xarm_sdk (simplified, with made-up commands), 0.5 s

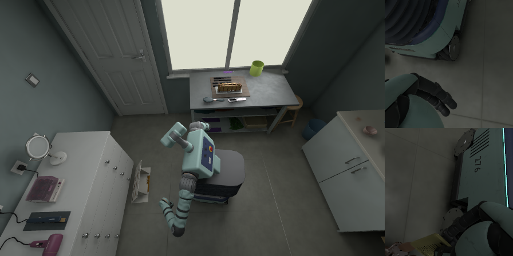R 202 -296 198, 37 -8 -92, -76 55 -35, 0, tips 12 33 104, 18 44 105, 4 46 105. L 362 343 350, 25 43 -87, 47 73 50, 30, tips 13 -18 104, 18 -60 105, 3 -61 105. Base. Camera 58 531 1996, 10 -56 -82, -99 -12 -4
right.set_servo_cartesian([202.4, -296.5, 197.9, -159.1, 8.0, -122.7])
right.set_gripper_position(0)
right.move_thumb(12.5, 32.9, 104.3)
right.move_index(17.6, 44.4, 105.3)
right.move_middle(3.8, 45.7, 104.7)
left.set_servo_cartesian([362.1, 342.9, 349.9, 150.1, -1.5, 148.0])
left.set_gripper_position(320)
left.move_thumb(13.1, -17.6, 104.1)
left.move_index(18.2, -60.2, 105.0)
left.move_middle(3.3, -60.8, 105.1)
base.move(0.0, 0.0, 0.0)

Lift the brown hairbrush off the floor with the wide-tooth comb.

right.set_servo_cartesian([203.1, -298.4, 205.5, -159.0, 8.0, -122.7])
right.move_thumb(13.7, 43.1, 100.9)
right.move_index(17.0, 37.1, 102.5)
right.move_middle(3.8, 44.6, 104.6)
left.set_servo_cartesian([362.1, 342.8, 349.9, 150.2, -1.5, 148.0])
left.set_gripper_position(324)
left.move_thumb(13.2, -17.4, 104.1)
left.move_index(18.2, -60.1, 105.0)
left.move_middle(3.3, -61.0, 104.9)
base.move(-0.1, -0.1, 0.0)
